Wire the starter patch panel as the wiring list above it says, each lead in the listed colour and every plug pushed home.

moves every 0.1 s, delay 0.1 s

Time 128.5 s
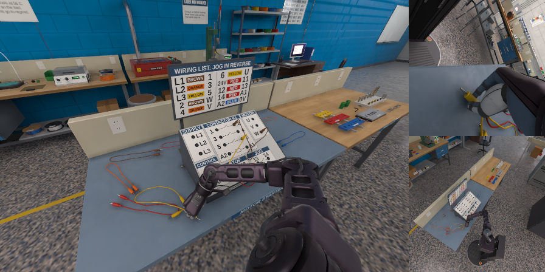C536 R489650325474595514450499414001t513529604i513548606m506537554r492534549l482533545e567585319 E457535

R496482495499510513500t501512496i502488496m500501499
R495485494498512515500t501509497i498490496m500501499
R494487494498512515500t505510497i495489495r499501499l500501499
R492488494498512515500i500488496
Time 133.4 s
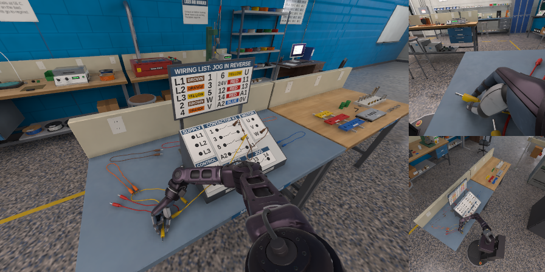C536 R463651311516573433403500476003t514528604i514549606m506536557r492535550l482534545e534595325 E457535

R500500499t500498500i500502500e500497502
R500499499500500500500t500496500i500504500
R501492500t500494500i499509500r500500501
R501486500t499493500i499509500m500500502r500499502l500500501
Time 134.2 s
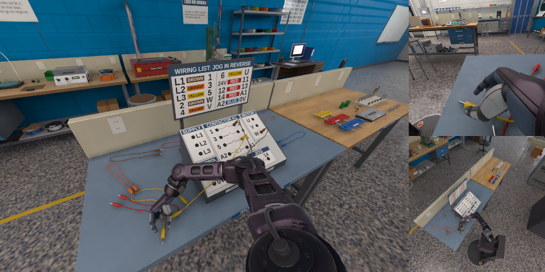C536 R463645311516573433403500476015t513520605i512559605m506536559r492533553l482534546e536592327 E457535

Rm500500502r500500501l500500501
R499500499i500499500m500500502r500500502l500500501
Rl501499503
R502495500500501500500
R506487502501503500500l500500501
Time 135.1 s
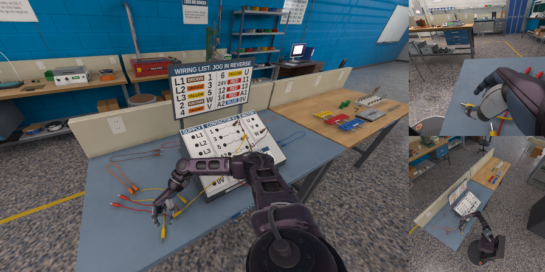C536 R466639313512573433402500482015t513520605i512559605m505536562r492533556l482533550e542588328 E457535

R502514500
R500509499500501500500
hold
hold
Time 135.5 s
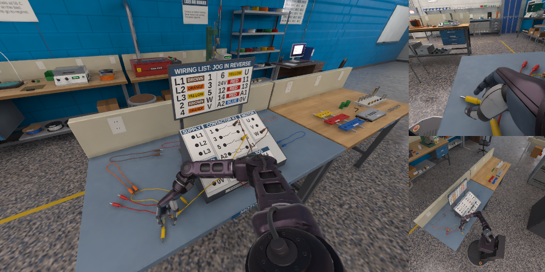C536 R468643314510573432401500485015t513520605i512559605m505536562r492533556l482533551e544589326 E457535

hold
hold
R494506494500500501500t500501500
R488513490500500503500
R487516490500500503500t500506499i501495499r500501499l500500499
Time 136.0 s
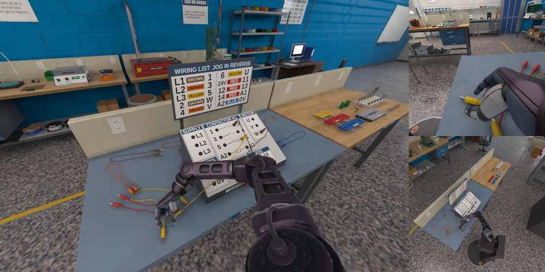C536 R466645312509573432401499485014t513521605i512559605m505536562r492533556l482533551e543590326 E457535

R491516494500500503500t500501500i500501500r500501500e491508498
R496515496t500506499i500496499r500500499
R498514498t500498500i500501500r500500501
R499509499
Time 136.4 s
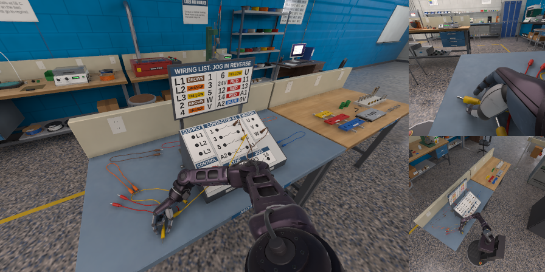C536 R463651310507573432401495485009t514525604i513556605m505536562r492534555l482533550e540594325 E457535

Rt497495501i500501501
Rt496501501i499499501
hold
Rt496503501i499498501
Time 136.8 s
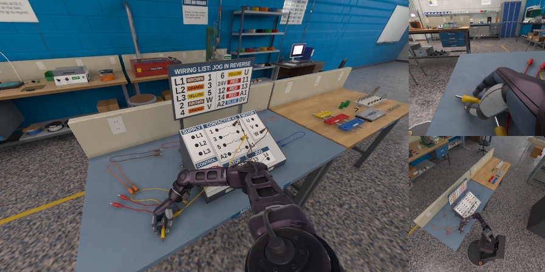C536 R463652311506573432401495485008t517525604i514555605m505536562r492534556l482533550e538595325 E457535

Rt496504500i500497500
Rt496505500i500496500
Rt496506500i500494500
Rt495506500
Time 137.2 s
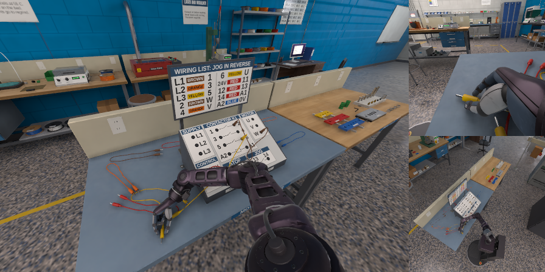C536 R462651311506573432401494486005t517528605i514554606m505536562r492534556l482533550e538595325 E457535

R502506497t496507499i500493499
Rt496507497i500493497r500500499
Rt498515494i502484494m500500498r500500497l500500499
Rt499523490i504476489m500500497l500500498
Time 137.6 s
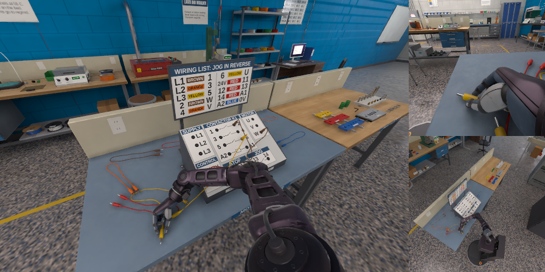C536 R462651311506573432401494486001t516531605i514552606m505536562r492534555l482533550e539595325 E457535

Rt500523489i504475488l501500498
Ri504475489m500500497r500500498l501501498
Rr500500498l501500498
Rm500500497r500500498l500500498
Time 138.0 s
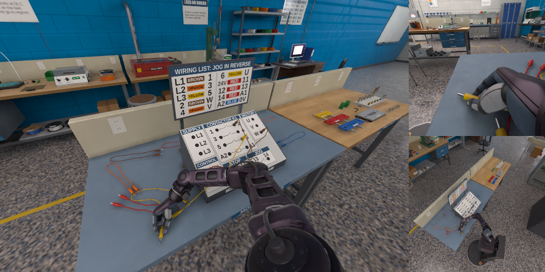C536 R462651311505573432401494486000t516533604i513552605m505536558r492534552l483534547e539595325 E457535

hold
Rt500521490m500500497r500500498l500500498
R503503499501500498500
R504491501504501498500t499520491i504476490m500500498r500500498l500501498
R506477504508502499500
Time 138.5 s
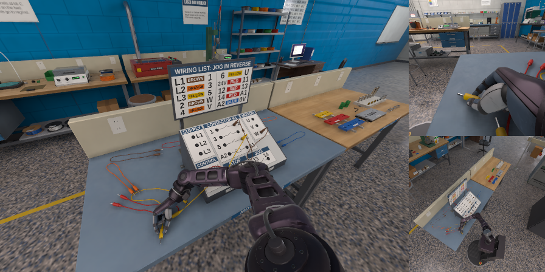C536 R463651311506573432401495486000t516533604i513552606m505537554r492534550l482533544e539595325 E457535

R507465507513504500500t499516493i503480492m500501499r500501498
R508463508517505500500t499510496i502486495m500501499l500501499
R509464509519506501500t499512495i503484494
R509465510520506501500t499515494i503482493r499501499
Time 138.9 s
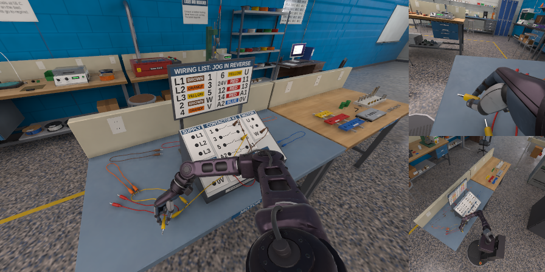C536 R466639314502585448400497491000t515531604i513551606m505537553r492535548l482535543e548585327 E457535

R510466511520506501500t500518493i503481492
R510467512520506501500t501520492i504479491
R510467512519506501500t501521491i504478490r500501500
R510468512519506500500
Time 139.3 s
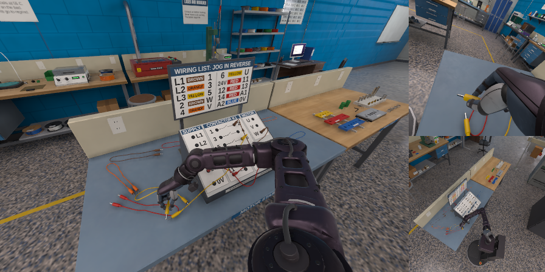C536 R470625320497597474400496499000t515532604i513551605m505538553r491535547l482535543e558574327 E457535

R510469513519506500500
R511469514520506501500
R511469514520506501500t501517493i501481492
R512470515520506500500t501511496i500487495
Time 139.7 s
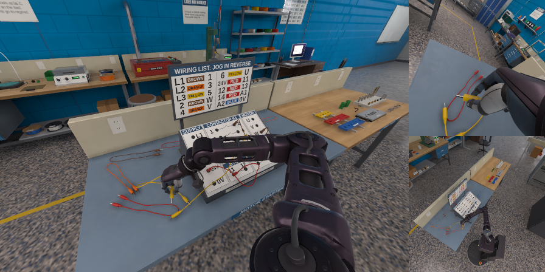C536 R474613327494600502400494506000t515532604i515551606m505538553r492536547l482535543e565567324 E457535

R512472516519506500500t501509497i501489496
R513474518520506501500
R514476519520506501500
R516479521519506500500i502490497
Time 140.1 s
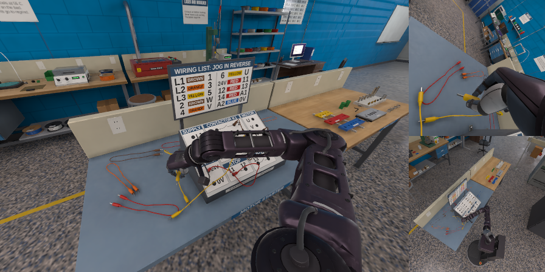C536 R479601335494595530401490512001t516531605i513551605m505537553r492536547l482535543e571562321 E457535

R517483523519506500500
R518487525520506501500
R518492526520506501500
R519498527520506500500
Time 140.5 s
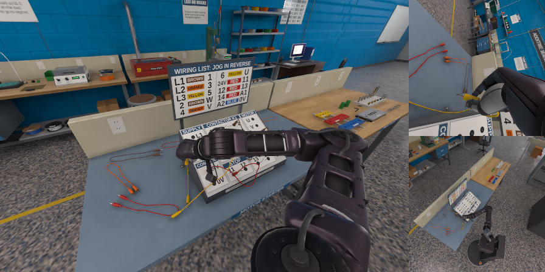C536 R487594346497584555403485518001t516531605i514551606m505537553r492536547l482535543e577559317 E457535

R518505527520506500500
R517511527520506501500
R517515528520506501500
R515517528520506500500t500511496i501488496
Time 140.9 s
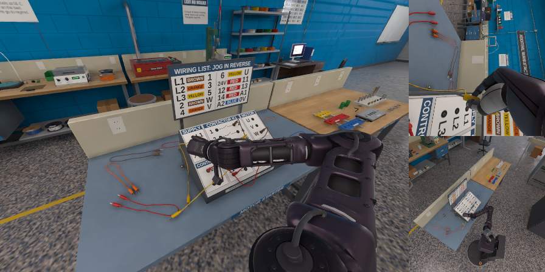C536 R494596358501566575405478521001t516531605i514551606m505537553r492536547l482535543e581558313 E457535

R512520527520506500500t500510497i501489497
R507523525520506501500t501512496i502487496
R502524521517505501500t501511496i502488496
R498523517512503500500
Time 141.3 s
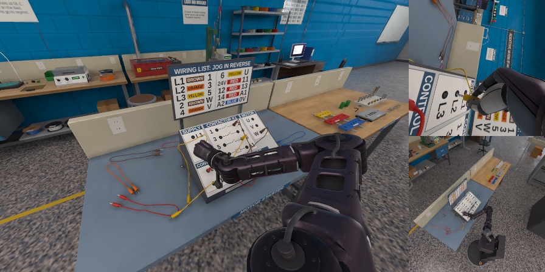C536 R499604370508544590407471522001t516531605i513551606m505537553r492536547l482535543e579561315 E457535

R497515510507502500500t500510497i502490497
hold
hold
hold
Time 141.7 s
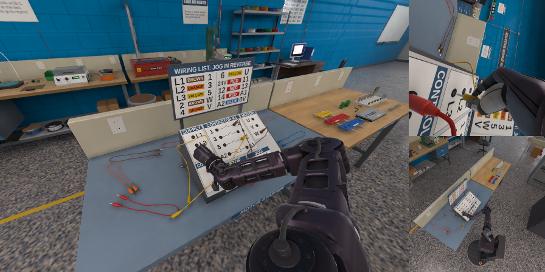C536 R499609374510536593407469522001t517531605i514551606m505537553r492536547l482535543e574567318 E457535

hold
hold
R500499500
hold
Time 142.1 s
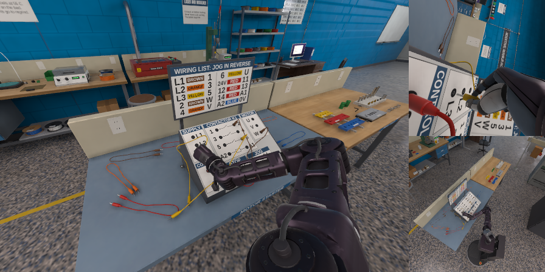C536 R499609374510536593407469522001t517531605i514551606m505537553r492536547l482535543e574567318 E457535

hold
hold
R498500499503501500500
R498501499505501500500
R498502499
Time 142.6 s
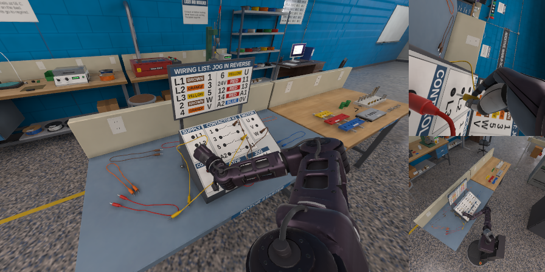C536 R499609374510533594408468522001t517531605i514551606m505537553r492536547l482535543e574567318 E457535

R498502500
R498503501
R498504502
R498505502
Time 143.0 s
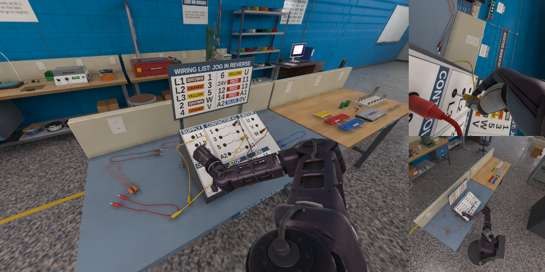C536 R498610374511532594408468521001t517531605i514551606m505537553r492536547l482535543e573568319 E457535

R498505502
R498503501
hold
hold
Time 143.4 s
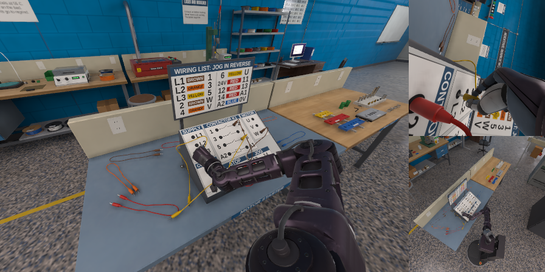C536 R498612375510532594408468521001t517531605i514551606m505537553r492536547l482535543e572569320 E457535

hold
R499501499
R498503499
R498504500
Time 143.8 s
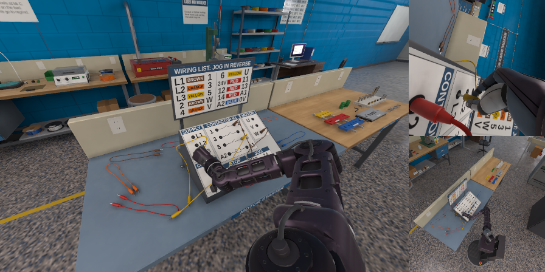C536 R498612375510532594408468521001t516531605i514551606m505537553r492536547l482535543e572570320 E457535

R498504501
R498504502t501512496i501487495e496499503
R498504502t502514495i502485494
Rt502516494i503483493
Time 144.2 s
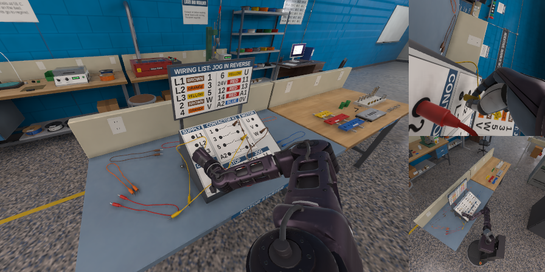C536 R497614376510532594408468521001t516531605i513550606m505537553r492536547l482535543e571570321 E457535

R499502501t502518493i503482493
Rt502520492i503480492
Rt502521491i504480491
hold
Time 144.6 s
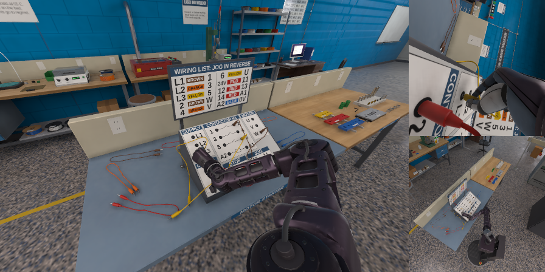C536 R497614376511531594408468521000t517531605i513550605m505537553r492536547l482535543e570570321 E457535

R499500500t501511496i502489496
R499499499t500499500i500500501
R500499499t500497500i500502500
R500498499t500496500i500504500
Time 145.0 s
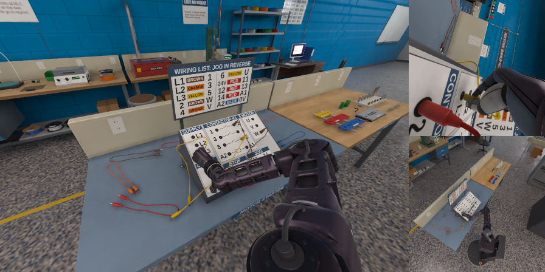C536 R497614376510532594408468521002t517530605i513552606m505537553r492536547l482535543e570570321 E457535

R500495498497499501500t499490500i500509499m500500502r500500501l500499502
R501489496491496503500t498491500m500500504r500497503l500499503
R503485495487494505500t497494500i500504500m500498505r500498505l500498505
R504486494485493506500i500499500m500499506r500499503
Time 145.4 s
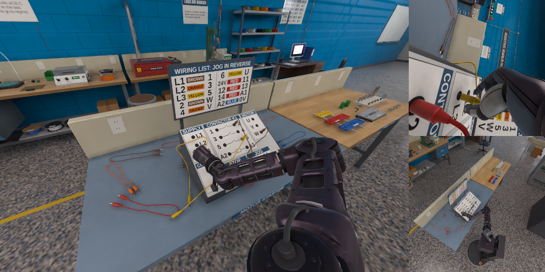C536 R498612375506539592408467521015t515521605i513560605m505537556r492534549l482534545e573568319 E457535

R504489496484492506500m500500505r500500502l500500502
R505494498484492506500t499500500i500499500m500501504r500500502l501500501
R506498500484492506500m500500502l501500501
R507501500484493506500m500500501r500500502l501499502
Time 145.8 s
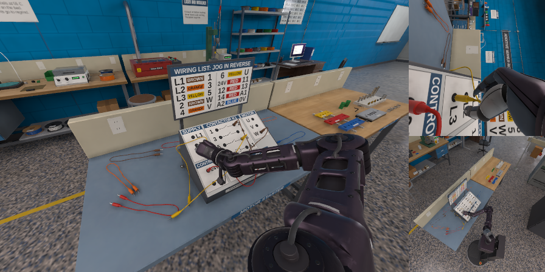C536 R499609374493559581409464519015t513520605i513559605m505537562r492534553l482533548e580561314 E457535

R507501500485493506500r500500502l500500501
R506501500487494505500l500500501
R504502500491496504500r500500501
R501502500
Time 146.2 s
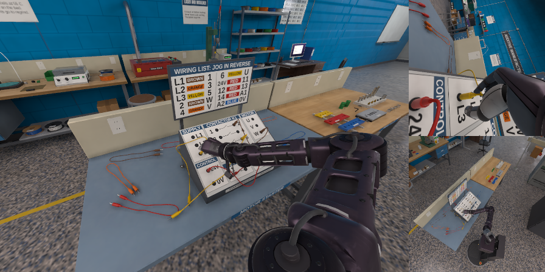C536 R502610373482573566410461518015t513520605i513559606m506536562r492534555l482533550e583558311 E457535

R499505502
R497508504
R496511505500500499500
R495514506i500498500
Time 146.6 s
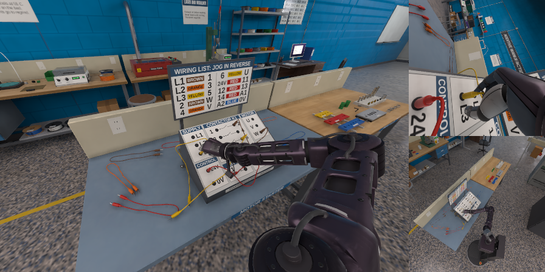C536 R502612374480573565410460518015t513520605i513560605m506536562r492534555l482533550e583559312 E457535

R496514507499500499500
hold
R498508504i501496500m499500501
R499504502
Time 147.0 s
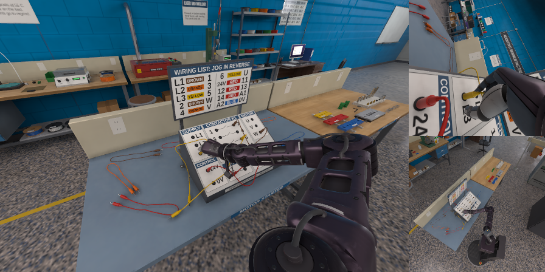C536 R501613376479573565410459517016t513520605i512561605m506536562r492534555l482533550e581560314 E457535

R500501500
R499499499i501495500
R495496499
R490494501i501495499
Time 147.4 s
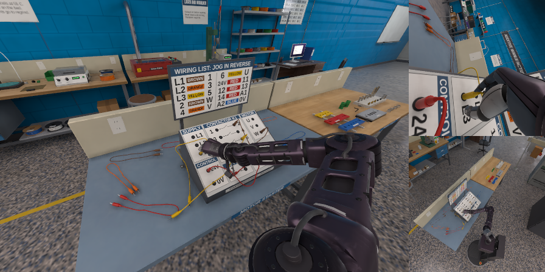C536 R501612375480574564410460518015t513520605i512559606m505536563r492534555l482533550e582559312 E457535

R489494501
Ri500501500
Ri499503501
Rm501501500
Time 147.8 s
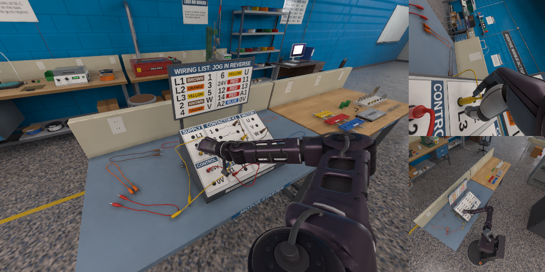C536 R498611375481574564410461518014t513520605i513558606m505536563r492534555l482533550e581560313 E457535

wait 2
R500488491499500501500
R501477482496501502500
R499474474491504503500m500499500
R494478471486505504500
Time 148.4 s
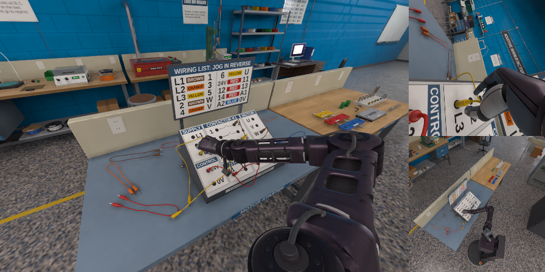C536 R499607372480575563411460519015t513520605i512558606m506537563r492534555l482533550e583557310 E457535

R488487468483506505500
R485494468482506506500
R483501468482506506500
R482506469482506506500
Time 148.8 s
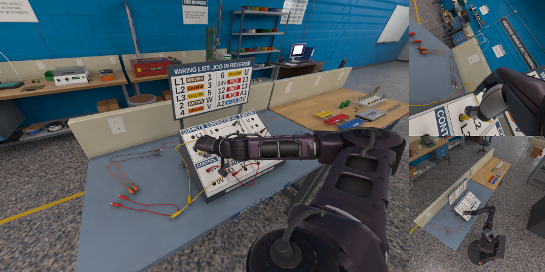C536 R496601359479586547415460535015t513520605i512558606m506536563r492534555l482533550e585553309 E457535

R482512470482506506500
R483515472482506506500
R484519473482506506500
R485522475482506506500
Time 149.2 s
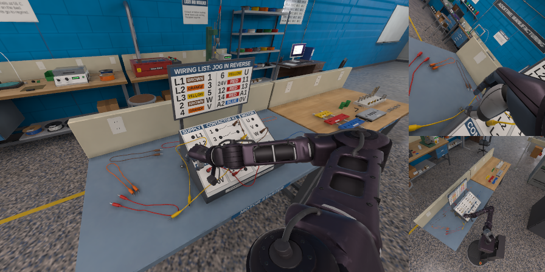C536 R489605346475593526422464552015t513520605i512558606m506536563r492534555l482533550e582556312 E457535

R486525476482506506500
R487527478483507506500
R487528479483507506500
R488529479482506506500
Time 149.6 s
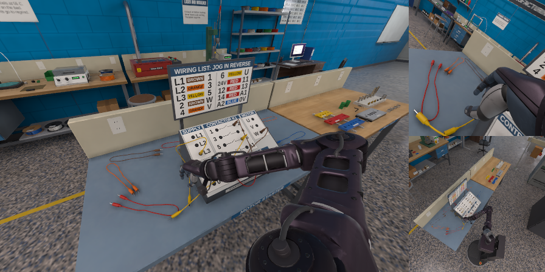C536 R483615336468595505430473567015t513520605i512558606m506536563r492534555l482533550e578561315 E457535

R489530481482506506500
R491531482483506506500
R492533484483506505500
R493534486483506505500
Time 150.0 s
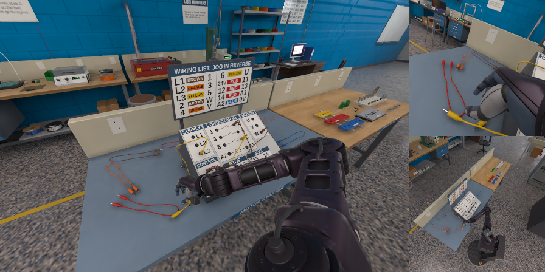C536 R479627327460590485439486578015t513520605i512558606m506536563r492534555l482533550e574568318 E457535

R495533490485505505500e491514504
R498529494490504504500e494512502
R500518498495502502500
hold
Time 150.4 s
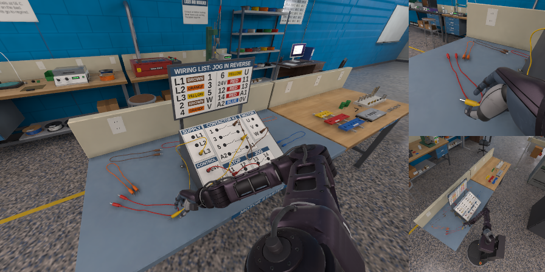C536 R477640323453583470445499583015t513520605i512558606m506536563r492534555l482533550e570574320 E457535

hold
hold
R493507504501500501500
R488514508502499502500t499501500i500499500
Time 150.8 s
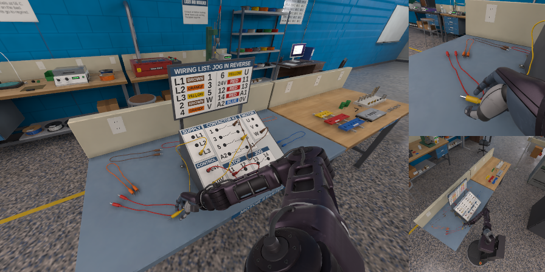C536 R477642323452582469445500584015t513520605i512558606m506536563r492534555l482533550e570575320 E457535

R487518509503499502500
R491517507502500502500t500501500
R496516504
R500514501
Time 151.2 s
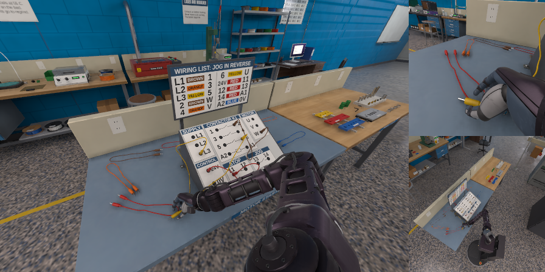C536 R473648326450581471445496583013t512521605i512557606m506536563r492534555l482533550e566581320 E457535

R500508500501500500500
R500506499t498505500i501493500
hold
Ri501491499
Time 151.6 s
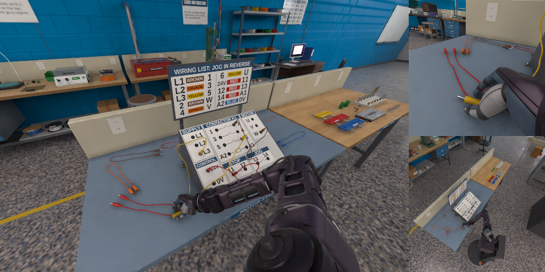C536 R472651327449581471445495583012t516522605i513557606m506536563r492534555l482533550e565584320 E457535

Rt496506500i500490499
Rt496506499i500491499
Rt496506499i500492499
Rt497503499i501491498
